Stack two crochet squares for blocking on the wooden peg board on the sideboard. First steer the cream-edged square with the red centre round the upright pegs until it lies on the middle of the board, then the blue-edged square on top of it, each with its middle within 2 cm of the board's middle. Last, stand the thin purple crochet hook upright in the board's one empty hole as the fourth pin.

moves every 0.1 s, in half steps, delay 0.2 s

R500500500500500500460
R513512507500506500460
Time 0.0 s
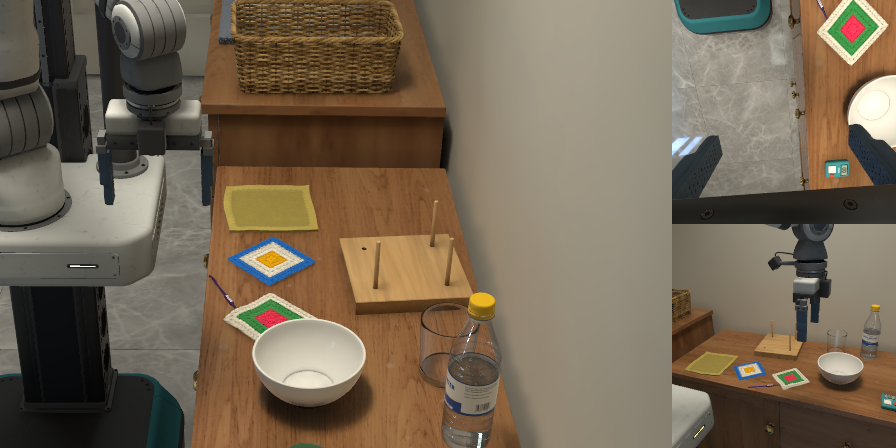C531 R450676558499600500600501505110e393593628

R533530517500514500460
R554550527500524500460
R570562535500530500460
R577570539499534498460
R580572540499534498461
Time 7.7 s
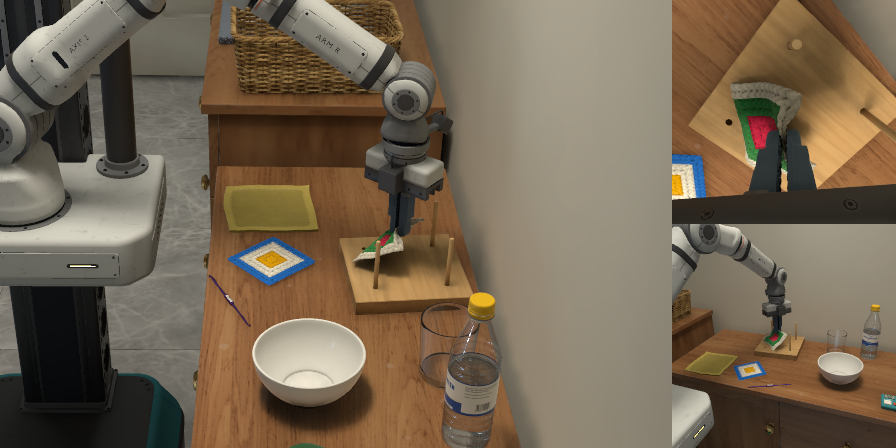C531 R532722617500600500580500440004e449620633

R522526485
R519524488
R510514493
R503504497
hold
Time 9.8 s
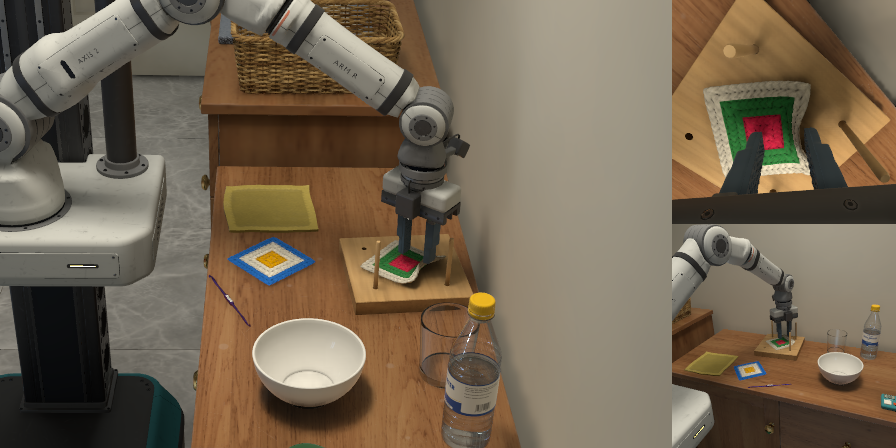C531 R538728612500600500580500440034e456628630

R446448508500506500500
R417462515501508502500
R397480518501508502500
R393492519500508500500
R390498517500508500500
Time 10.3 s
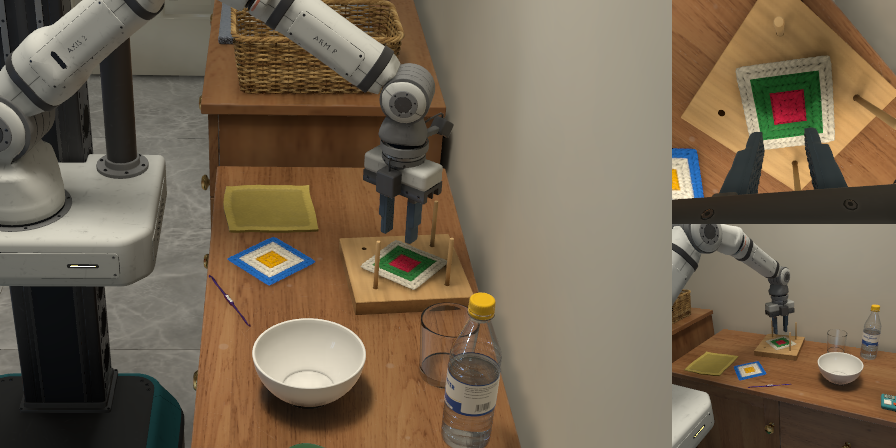C531 R531720613500600500578500438034e447618632

R390500517501508502500
R397508518501506502500
R407518516500506500500
R433532513500506500500
R460540506
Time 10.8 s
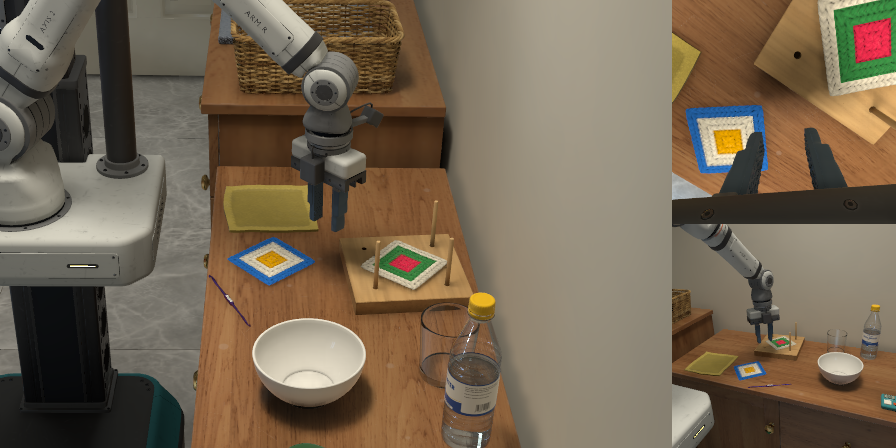C531 R501719618500600500574500432034e428604635

R484532503501502502500
hold
R500500500
hold
hold
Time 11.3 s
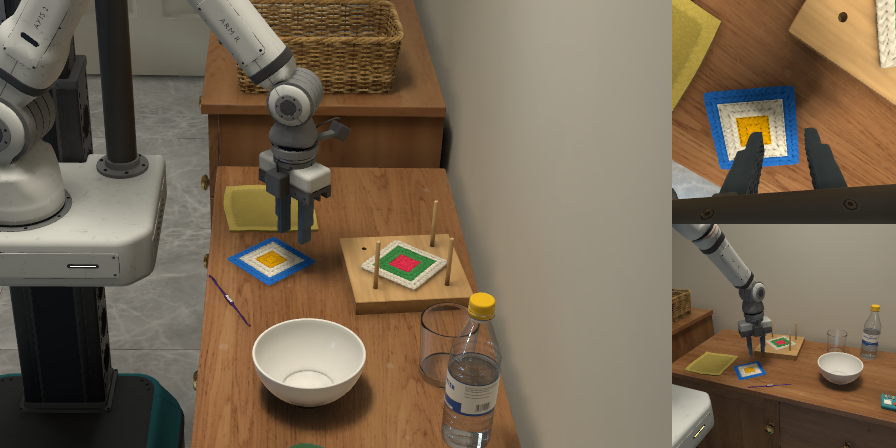C531 R491726620500600500571500430034e425602635

hold
R496524495
R493548490
R490560488
R493556490
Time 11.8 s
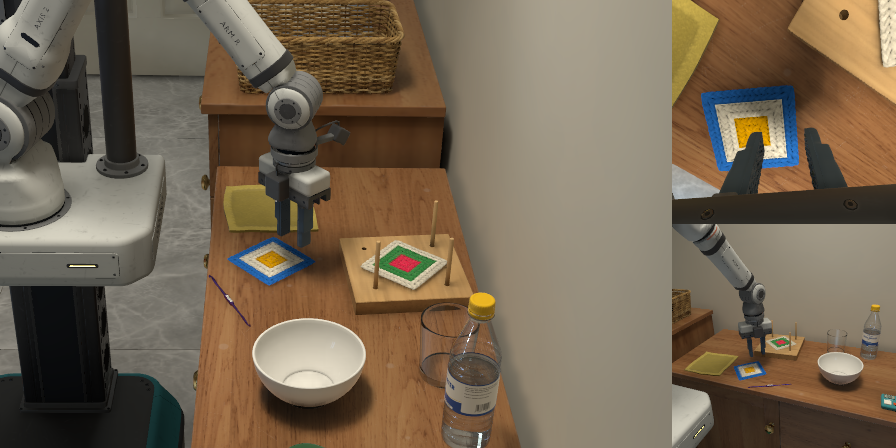C531 R491729619500600500571500430034e426603635

R493546492500502500500
R496534493
R497518497
hold
hold
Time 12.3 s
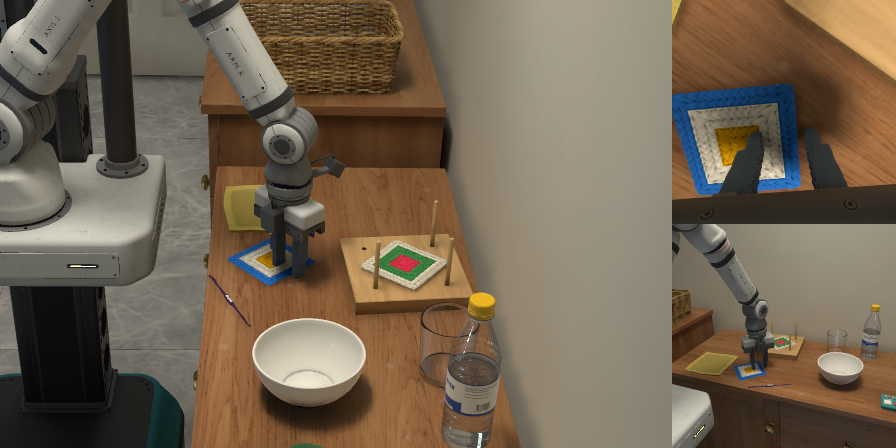C531 R489740617500600500571500429034e433607632

R497508499498500501465
hold
hold
hold
hold
hold
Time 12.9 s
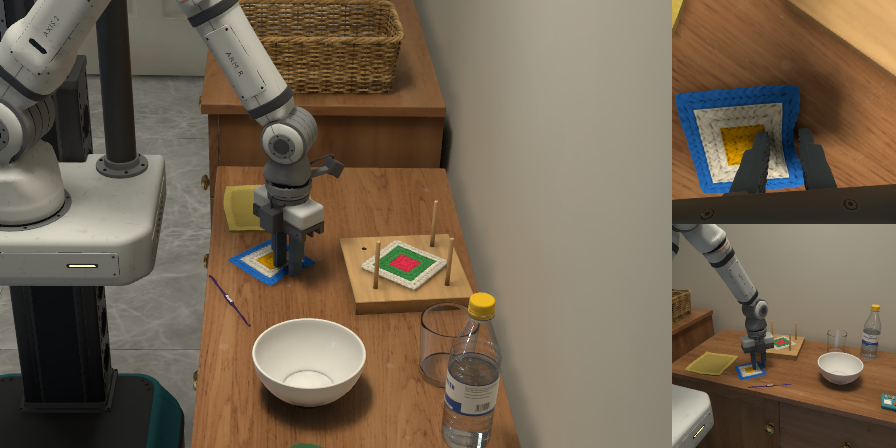C531 R489740617500600501571501429020e433608632

hold
hold
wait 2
R501484497500498500500
R501456497500496500500
R500426500499494498500
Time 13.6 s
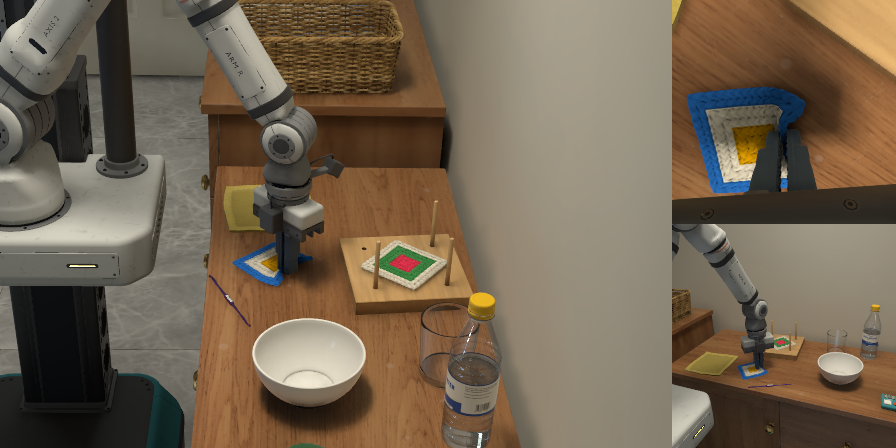C531 R489740617500600500571500429005e433607632

R501408502500494500500
R511402503500494500500
R528406504500492500500
R553422509500492500500
R575444512500492500500
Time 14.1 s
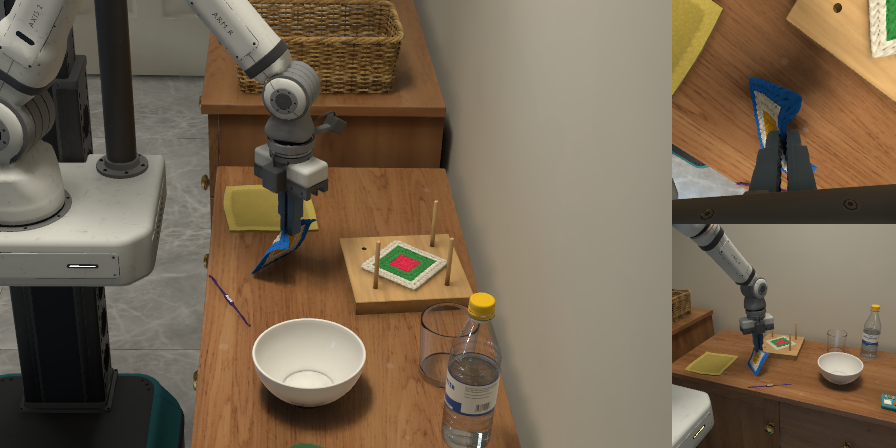C531 R490720617500600500574500433004e422601635

R592470513500494500500
R597490514500494500500
R592500513500494500500
R581502512500494500500
R566502511500494500500
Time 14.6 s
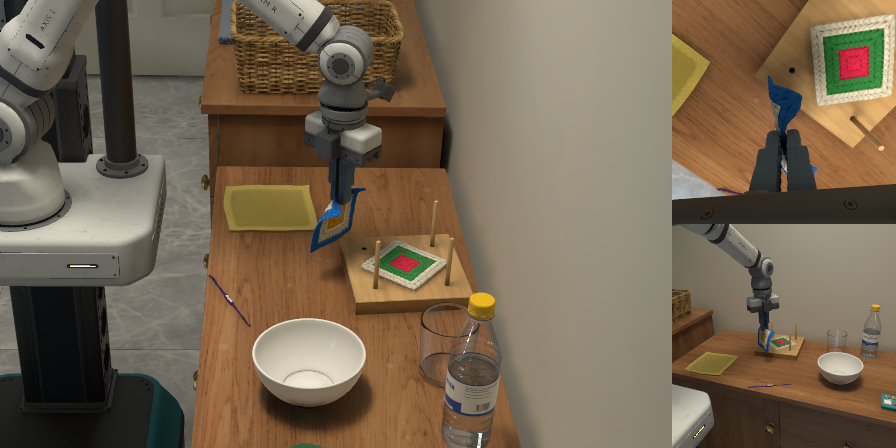C531 R511710620500600500578500437004e429604636

R550502507
R529502506
R509500501499498498500
hold
hold
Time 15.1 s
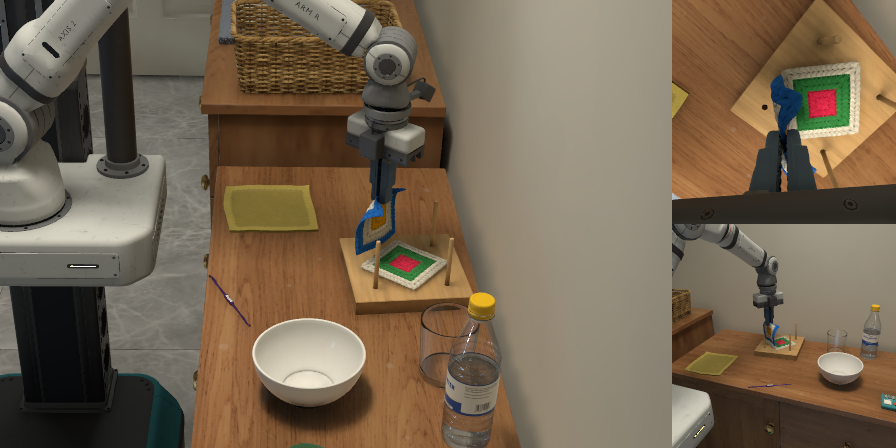C531 R524710623499600500580500440004e440612636

hold
hold
hold
hold
hold
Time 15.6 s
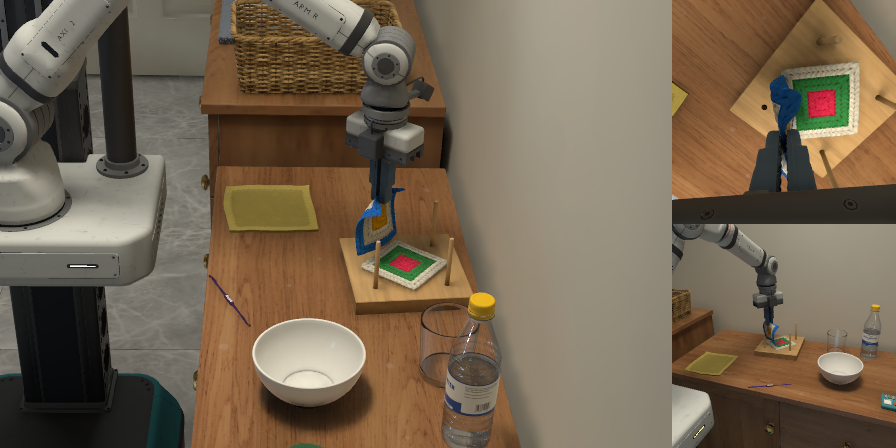C531 R524710622500600500580500440004e440612636

hold
hold
hold
hold
hold
